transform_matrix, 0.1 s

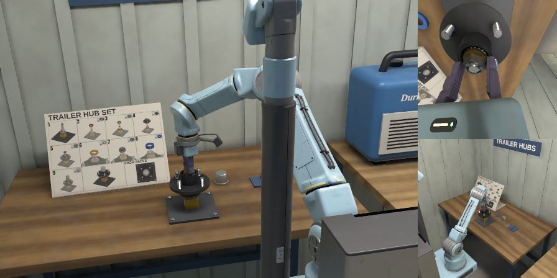R 565 267 157, 0 -1 -100, -98 -19 0, 39. Base. Camera -688 385 791, 91 -13 -39, -16 -99 -4
matrix: 0.190 -0.982 -0.003 0.565 -0.982 -0.190 -0.006 0.267 0.006 0.004 -1.000 0.157; gripper: 0.039
base: 0.000 0.000 0.000

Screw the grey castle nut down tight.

matrix: 0.594 -0.804 0.000 0.568 -0.804 -0.594 -0.007 0.259 0.006 0.004 -1.000 0.157
